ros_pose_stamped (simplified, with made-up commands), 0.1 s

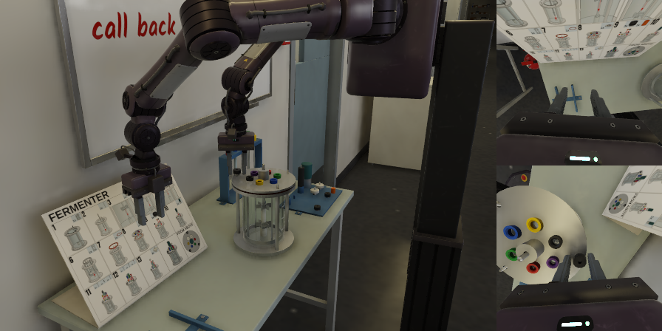R 480 -15 239, 0 -1 -100, 91 40 -1, 33. L 537 350 240, 0 0 -100, -29 -96 0, 44. Base. Camera -51 1050 691, 39 -85 -34, -91 -41 -2
right_pose: {position: {x: 0.4800, y: -0.0153, z: 0.2394}, orientation: {x: -0.546, y: -0.838, z: 0.003, w: 0.000}}
right_gripper: {position: 0.0328}
left_pose: {position: {x: 0.5371, y: 0.3496, z: 0.2397}, orientation: {x: 0.989, y: -0.147, z: 0.001, w: 0.001}}
left_gripper: {position: 0.0443}
base: {forward: 0.0000, left: 0.0000, turn_left: 0.000}

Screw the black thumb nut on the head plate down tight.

right_pose: {position: {x: 0.4798, y: -0.0151, z: 0.2381}, orientation: {x: -0.343, y: -0.939, z: 0.002, w: 0.000}}
right_gripper: {position: 0.0000}
left_pose: {position: {x: 0.5368, y: 0.3493, z: 0.2387}, orientation: {x: 0.989, y: -0.147, z: 0.001, w: 0.001}}
